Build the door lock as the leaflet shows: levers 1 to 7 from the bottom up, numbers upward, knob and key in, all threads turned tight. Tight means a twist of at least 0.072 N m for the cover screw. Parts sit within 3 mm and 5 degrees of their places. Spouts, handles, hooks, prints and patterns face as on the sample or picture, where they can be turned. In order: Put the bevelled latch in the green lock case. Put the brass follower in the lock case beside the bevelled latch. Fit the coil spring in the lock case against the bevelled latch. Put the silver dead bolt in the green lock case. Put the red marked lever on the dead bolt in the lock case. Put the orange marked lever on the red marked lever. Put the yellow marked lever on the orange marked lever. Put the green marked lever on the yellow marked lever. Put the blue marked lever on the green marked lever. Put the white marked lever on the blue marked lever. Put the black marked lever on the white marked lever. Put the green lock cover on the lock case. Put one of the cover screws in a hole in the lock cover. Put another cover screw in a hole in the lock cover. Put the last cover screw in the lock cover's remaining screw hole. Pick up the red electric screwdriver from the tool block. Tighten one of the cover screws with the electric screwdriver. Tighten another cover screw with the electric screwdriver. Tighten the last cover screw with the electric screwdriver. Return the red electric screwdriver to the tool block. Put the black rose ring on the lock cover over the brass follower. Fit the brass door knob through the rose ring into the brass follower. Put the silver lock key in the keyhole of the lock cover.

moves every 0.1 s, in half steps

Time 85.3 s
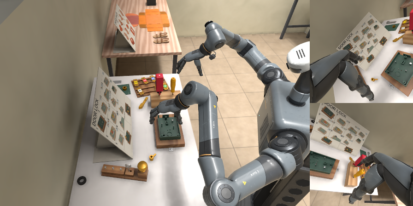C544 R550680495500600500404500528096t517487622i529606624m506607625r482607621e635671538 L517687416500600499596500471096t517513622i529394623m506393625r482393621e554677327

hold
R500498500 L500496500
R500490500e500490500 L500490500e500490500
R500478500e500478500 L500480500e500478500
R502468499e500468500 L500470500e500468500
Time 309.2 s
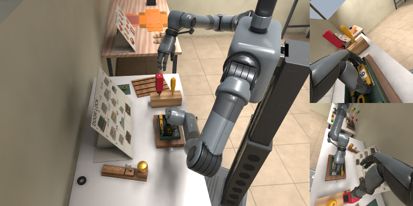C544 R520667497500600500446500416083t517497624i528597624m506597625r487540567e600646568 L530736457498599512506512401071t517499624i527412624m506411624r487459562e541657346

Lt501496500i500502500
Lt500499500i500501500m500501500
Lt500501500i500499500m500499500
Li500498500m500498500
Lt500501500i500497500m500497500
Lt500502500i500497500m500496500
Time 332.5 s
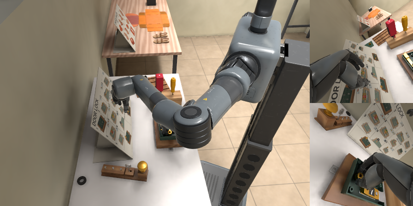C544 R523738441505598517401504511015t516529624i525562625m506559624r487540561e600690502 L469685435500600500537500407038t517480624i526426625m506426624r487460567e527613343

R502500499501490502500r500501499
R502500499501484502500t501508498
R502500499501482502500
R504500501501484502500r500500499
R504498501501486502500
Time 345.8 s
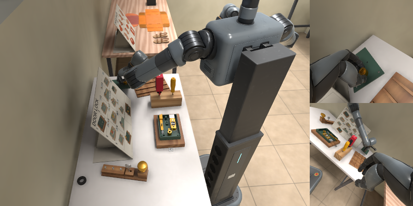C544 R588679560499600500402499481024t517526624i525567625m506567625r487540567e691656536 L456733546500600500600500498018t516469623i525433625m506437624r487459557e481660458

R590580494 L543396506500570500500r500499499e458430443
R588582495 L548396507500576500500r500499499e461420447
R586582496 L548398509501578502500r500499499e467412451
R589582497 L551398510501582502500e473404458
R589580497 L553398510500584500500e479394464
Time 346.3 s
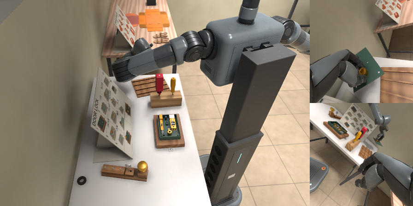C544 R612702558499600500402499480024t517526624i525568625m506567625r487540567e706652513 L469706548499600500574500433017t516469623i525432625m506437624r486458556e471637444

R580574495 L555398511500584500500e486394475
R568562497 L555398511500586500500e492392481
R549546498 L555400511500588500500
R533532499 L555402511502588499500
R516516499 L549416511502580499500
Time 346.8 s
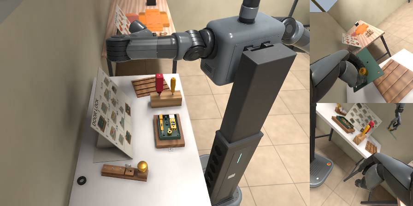C544 R629717557499600500402499480024t517526624i525567625m506567625r487540567e710649502 L485680550499600499502499400017t516469623i525432625m506437624r486458556e470610439

R506504500 L543428510502568499500
L533446507501552498500
L523460506501536498500
L512476505501518498500
hold
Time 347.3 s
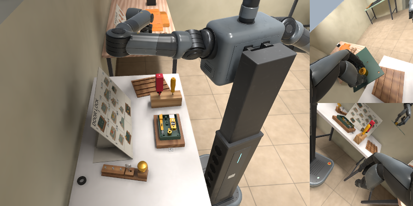C544 R629717557500600500402500480024t517526624i525568625m506567625r487540567e710649502 L493667551500600500460500408017t516468623i525432625m506437624r486458556e469608442

hold
L500498500502500499500
Lt506472488i498520493
hold
L500496500 B493500500
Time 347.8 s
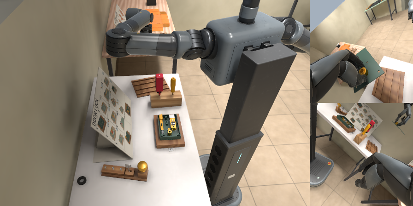C544 R629717557500600500402500480024t517526624i525568625m506567625r487540567e710649502 L492667552500600500460500408017t517468623i525432625m506438624r486458556e469608442

B480500500
B466500500
B455500500
B446500500
B441500501
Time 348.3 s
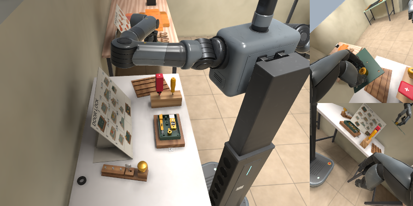C544 R638717536500600499402500480024t517526624i525567625m506567625r487540567e717649484 L501667530500600500460500408017t518468623i525432625m506438624r486458556e477608424

B442500501
B447500500
B457500500
B468500500
Lt503472489 B482500500
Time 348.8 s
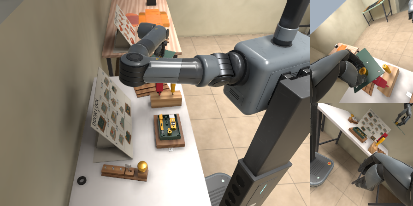C544 R647717513499600500402499480024t517526624i525568625m506567625r487540567e727649459 L510667507500600501460500408017t518469623i525432625m506438624r486458556e486608399

B494500503
B500500511
B501500524
L498500501 B500500539
R498498494 L500496492 B499500551
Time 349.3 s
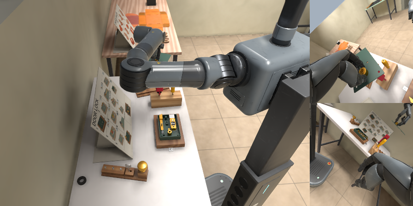C544 R638718516500600499404499472024t517526624i525567625m506567625r487540567e724649465 L502668499500600500468500405017t517469623i525432625m506438624r486458556e488608390

R498496492502500499500 L499494488 B499500560
B499500566
B500500572
B500500575
R501502502 L501500502 B499500574
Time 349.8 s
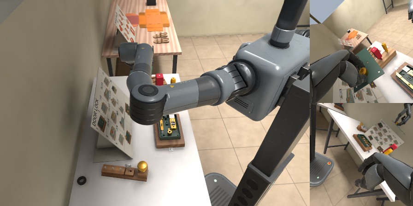C544 R610717517500600500415500448024t517526624i525568625m506567625r487540567e708649490 L483667465500600500494500400017t517469623i525432625m506438624r486458556e498607357

B499500572
L503496495 B500500567
B500500561
B499500551
L502498506 B499500540
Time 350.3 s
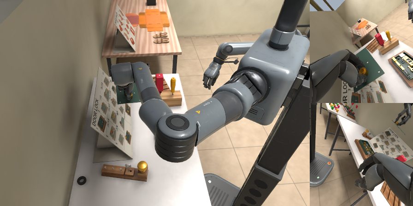C544 R586717512500600500429500430024t517526624i525568625m506567625r487540567e686649510 L475667431500600500517500401017t517469623i525432625m506438624r486458556e515607330

B500500527
R504500501 B500500514
L501496504
R502500501
hold
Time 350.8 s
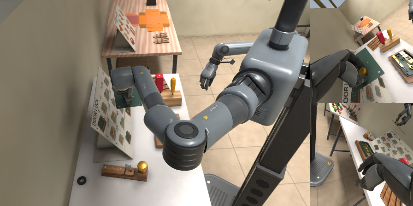C544 R583717511500600500432500427024t517526624i525568625m506567625r487540567e681649513 L475667427500600500521500402017t517469623i525432625m506438624r486458556e520608324

hold
hold
hold
Re502508501 L518516505502502499500
L539538512502504501500
L555556515504504501500i498521492m500512495
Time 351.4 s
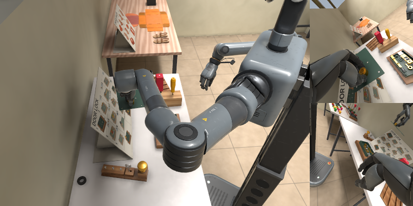C544 R583718511500600500432500427024t517526624i525567625m506567625r487540567e681650513 L477670428500600501520501402017t517469623i525432625m506438624r486458556e520610324

L563564517504504501500
L570574519504506501500
L573578520504506501500
L573578522506508500500
L573576522506508500500
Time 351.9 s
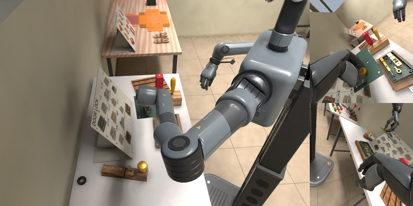C544 R583717511500600500432500427024t517526624i525567625m506567625r487540567e681650513 L498692434500600505514505401017t516469623i525433625m506438624r486458556e520621323

L575578520504506501500
L575578520504506501500
L573576520506506500500
L570576519506506500500
L557570517504506501500
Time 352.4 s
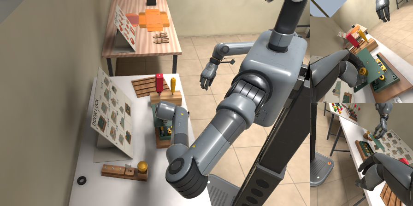C544 R583717511500600500432500427024t517526624i525568625m506567625r487540567e681650513 L518713440500600509508509401017t516469623i525433625m506438624r486458556e525646325

L541562511
L521548506502502499500
L507534502
L500516500
hold
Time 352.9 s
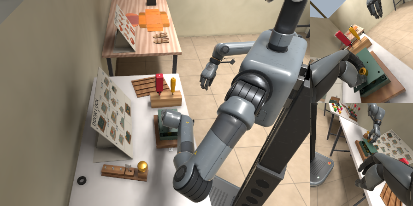C544 R583717511500600500432500427024t517526624i525568625m506567625r487540567e681650513 L524725442501599510506510401017t516469623i525433625m506438624r486458556e530656327

hold
hold
L499506498498500501500
L499516496496500499500
L499518496
L499514498498500499500
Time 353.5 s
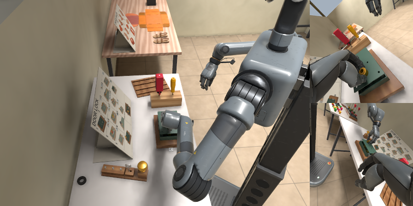C544 R583717511500600500432500427024t517526624i525567625m506567625r487540567e681650513 L523728441501600508506508400017t516469623i525433625m506438624r486458556e530657328

L499510498
L499504498
L500500500500500500500
hold
hold
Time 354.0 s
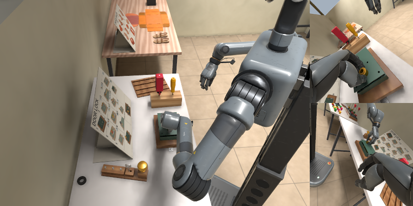C544 R583717511500600500432500427024t517526624i525567625m506567625r487540567e681650513 L523730441501600506506506400017t516469623i525433625m506438624r486458556e529657329

hold
L500498500
L498498501
L498502501
L500504500
L500504500t506472489m500511495
L500504500
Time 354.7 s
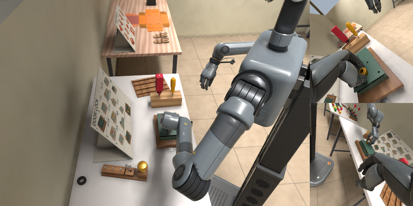C544 R583717511500600500432500427024t517526624i525568625m506567625r487540567e681650513 L523731441501600506506506400017t516469623i525433625m506438624r486458556e529658329

L500506500
L502506499
L501506498
L499508498500502500500
hold
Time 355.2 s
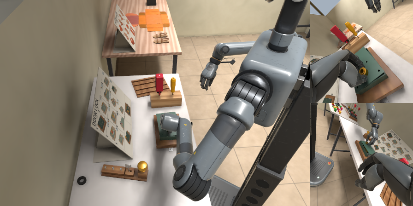C544 R583717511500600500432500427024t517526624i525568625m506567625r487540567e681650513 L523732441501600507505507400017t518469623i525433625m506439624r486458556e530658329

L499506498
Lt503472489
hold
hold
L501498498
L501490498
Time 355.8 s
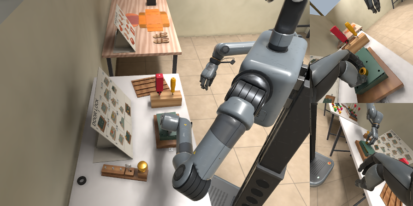C544 R583717511500600500432500427024t517526624i525568625m506567625r487540567e681650513 L523732441501600507505507400017t518469623i525433625m506439624r486458556e529658329

L500484500
L500480500
L500486500
hold
hold
hold
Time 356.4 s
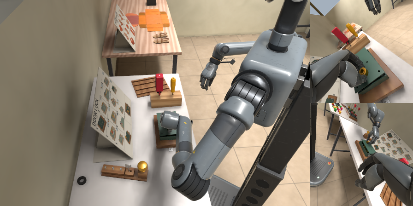C544 R583717511500600500432500427024t517526624i525568625m506567625r487540567e681650513 L523729441501600506505506400017t517469623i525433625m506439624r486458556e529656329

L500500500499502502500
L502500501499506502500
L502500501499506502500
hold
hold
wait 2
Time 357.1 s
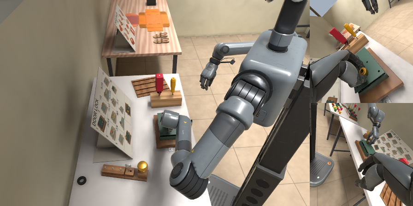C544 R583717511500600500432500427024t517526624i525568625m506567625r487540567e681650513 L523730441500600504502505400017t517469623i525433625m506439624r486458556e528656330

L500500500500502500500
L498502501t502472489m500509496
L498502501
L500504500
L501504498
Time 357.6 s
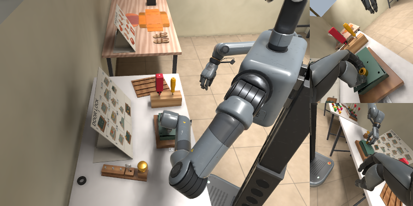C544 R583717511500600500432500427024t517526624i525568625m506567625r487540567e681650513 L523731441500600504501504400017t515469623i525433625m506438624r486458556e527656330

L501506498
L500506500
L500506500t506473489m500511495
L500508500
L500508500
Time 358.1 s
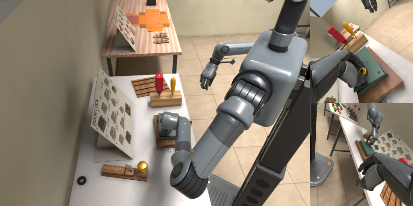C544 R583717511500600500432500427024t517526624i525568625m506567625r487540567e681650513 L523732441500600505501505400017t515470623i525434624m506439624r486458556e528657330

hold
L499506498
hold
hold
L501498498
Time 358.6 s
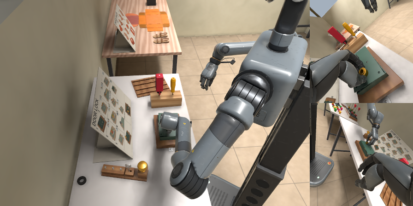C544 R583717511500600500432500427024t517526624i525567625m506567625r487540567e681650513 L523732441500600505501505400017t515470623i525434624m506439624r486458556e528657330

L501490498t506471489m500509496
L500484500
L500480500
L500484500
hold
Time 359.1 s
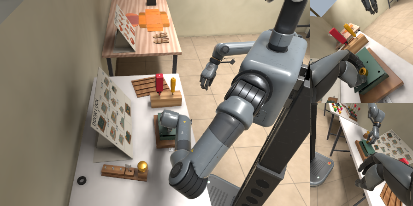C544 R583717511500600500432500427024t517526624i525567625m506567625r487540567e681650513 L523729441500600504501504400017t516469623i525433624m506439624r486458556e527656330

hold
hold
L502500499502496499500
L504504499502494499500
L504506499
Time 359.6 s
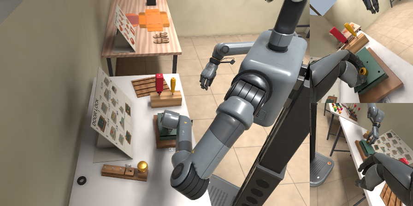C544 R583717511500600500432500427024t517526624i525567625m506567625r487540567e681650513 L523730441500600504503504400017t516469623i525433624m506439624r486458556e528657329

L500504500
L500504500
L500504500
L500506500
L500506500
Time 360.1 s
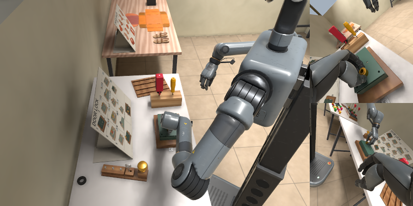C544 R583717511500600500432500427024t517526624i525568625m506567625r487540567e681650513 L523732441500600505504504400017t516469623i525433624m506439624r486458556e529658330

L502506499
L500506500
Lt506472489i498521492
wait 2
L500502500t503485496i499511497m500505499
Lt499500500i500501500m500500501
Lt500501500i500499500m500499500
Lt500501500i500498500m500498499
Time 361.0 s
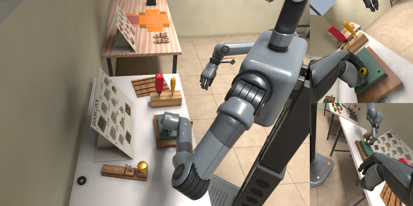C544 R583717511500600500432500427024t517526624i525568625m506567625r487540567e681650513 L523733441500600505503505400020t516471624i525432625m506438625r486458556e529659330

L499502498t500501500i500498500m500498499
Lt500502500i500498500m500497500
Lt500509500i501493500m500491500r500501504
Lt501511500i501494500m500492501r500502506
Lt501511500i500497500r500502508
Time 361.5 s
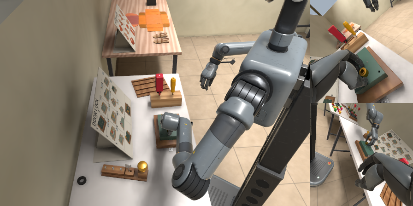C544 R583717511500600500432500427024t517526624i525567625m506567625r487540567e681650513 L523733441500600505504505400035t517478623i526425625m506428624r487459561e529658330

Lt501508500i500502500
Lm500499500r500500504
hold
Lr500500502
Lt500502501
Lt500501501
L500490500t499500501
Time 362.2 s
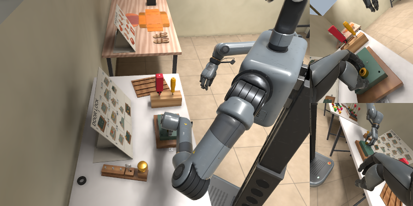C544 R583717511500600500432500427024t517526624i525568625m506567625r487540567e681650513 L523733441500600505504505400039t517483624i526427625m506427625r487460567e529658330

L502466499
L500452500t500497500
L500456500
L500472500
L501488502
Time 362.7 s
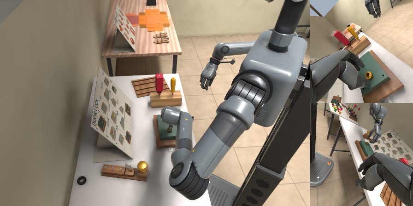C544 R583717511500600500432500427024t517526624i525567625m506567625r487540567e681650513 L523723441500600505504505400037t517481624i526427625m506427625r487460567e527654328

Lt500499500
L500500500
hold
Lt500501500i500498500
Lt500507501i501490502m500508497
Lt500519501i502479502m500522480
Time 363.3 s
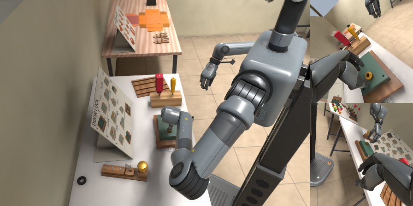C544 R583717511500600500432500427024t517526624i525568625m506567625r487540567e681650513 L523723441500600505504505400041t517484624i526421626m506432623r487460567e527654328

Lt500528499i502476500m500528460
Lt500525497i502478497m500520460
Lt500516497
Lm500501488
Lm500499494
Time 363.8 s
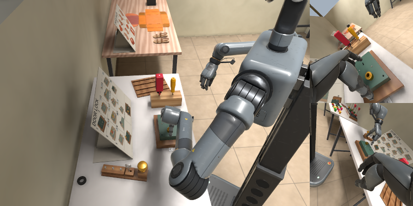C544 R583717511500600500432500427024t517526624i525568625m506567625r487540567e681650513 L523723441500600505504505400069t517512622i529397624m506457577r487460567e527654328

hold
hold
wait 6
R473494516 L473494485499496498500t500490502i500504501
R446490535 L443486469501494496500t500485502i499509501
R421486550 L421484452503494495500t500484501i499510500
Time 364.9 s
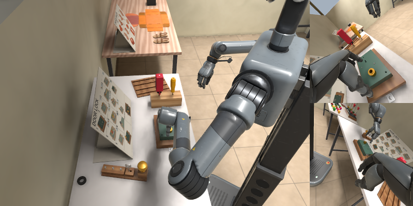C544 R579717514500600500432500427024t517526624i525567625m506567625r487540567e676652517 L520722438501600505505505400063t517508623i528400625m506456575r487460567e525648326

R405484559 L407482440503494495500t500489500i499507499
R398480563 L404484428503494497500t500490500
R400482563500498500500 L410488420t500488500i500506499
R413488553 L420492419501498502500t500487500i499510500
R426496545 L424492420499498504500t500490500i499511500
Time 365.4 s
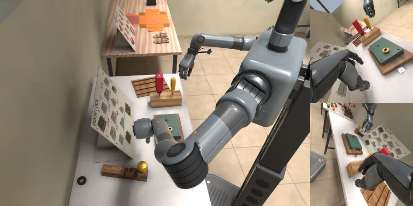C544 R551713531501600499432500426024t517526624i525568625m506567625r487540567e649659527 L493718417502600507510507401034t517485624i527415625m506456575r487460567e521622322

R453512531 L426494418t500493500i499511500e507462494
R481526512 L422494412499500502500t500494500i499512500
R498524501 L422496412501500502500t500494500i499513500
R502510499 L418496413501500502500t500491500i499512500
L412502420499498502500t500495499i499507499r500500499
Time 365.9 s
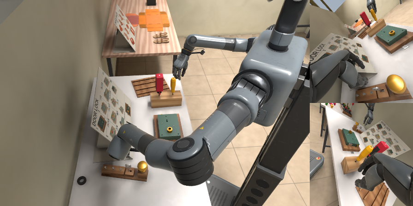C544 R545717535500600500432500426024t517526624i525567625m506567625r487540567e641661527 L470717394499600507511507401014t517475624i525434625m506456575r487460567e524617320

L404510428499496502500t500500499r500499500
L406528463501494502500t500498500i500501500r500500501
L410548506500492500500t500490498i499510497m500501498r500500499e465580546
L430562537499492498500t500501500i500499500m500501500r500501500e458578562
R501502502 L453564553499492498500t500500501i500498500
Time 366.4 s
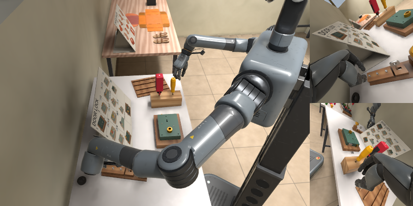C544 R545717535500600500432500426024t517526624i525568625m506567625r487540567e642661527 L448725386498600507516507402002t517468623i525442624m506456574r487460566e517635329

L475556543t500503501m500500501
L491544519i500499501
L499526504499498502500
L502510499
hold
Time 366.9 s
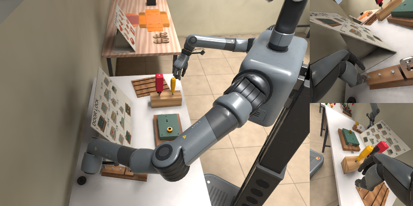C544 R545717535500600500432500426024t517526624i525568625m506567625r487540567e642661527 L443737393498600507519507402007t517470624i525437625m506457575r487460567e514644337

hold
hold
hold
L503508495
L505516490502500499500
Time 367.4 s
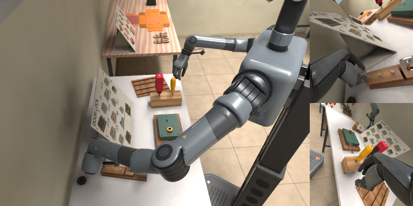C544 R545717535500600500432500426024t517526624i525567625m506567625r487540567e642661527 L443737393498600506519507402007t517470624i525437625m506457575r487460567e514644337

L505518494
L499518498
L500518500
L501514502
L500508500
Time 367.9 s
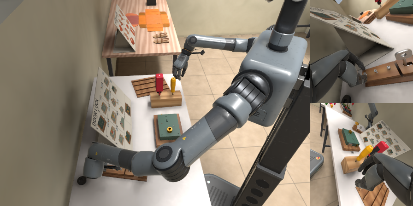C544 R545717535500600500432500426024t517526624i525568625m506567625r487540567e642661527 L444742392498600507519508402007t517470624i525437625m506457575r487460567e515648338

L500506500
hold
hold
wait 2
L500502500t500497500i500504500
Lt500495500i499506500
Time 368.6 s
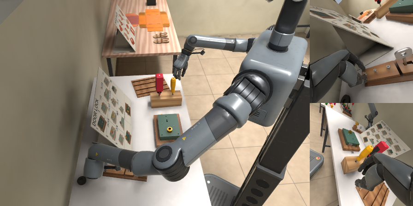C544 R545717535500600500432500426024t517526624i525568625m506567625r487540567e642661527 L443743392498600507519507402006t517470624i525438625m506457575r487460567e515648339

L500502500499500498500t500495500i499506500
Lt500495500i499506500
Lt500495500i499506500
Lt500497500i500504500
Li500504498m500500499r500499499
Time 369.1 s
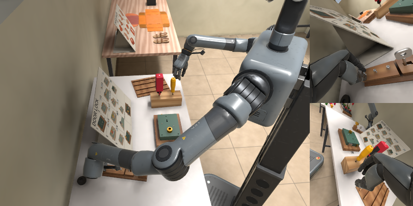C544 R545717535500600500432500426024t517526624i525568625m506567625r487540567e642661527 L444743392499600507519507402000t516466624i524445626m506457575r487460567e515648339

Lt501498499i500503498m500500498r500499498
Li500502498
L499494498i500501499m500500498
L499486498
L499472498
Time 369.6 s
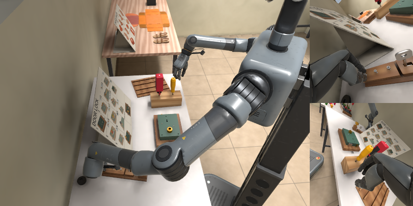C544 R545717535500600500432500426024t517526624i525568625m506567625r487540567e642661527 L443741392499600507519507402000t516468624i524448625m506456572r487459565e515647338

L501460498
L512442492501498502500e505448461
L529428485500496500500
L552420478500494500500
L572422481500494500500
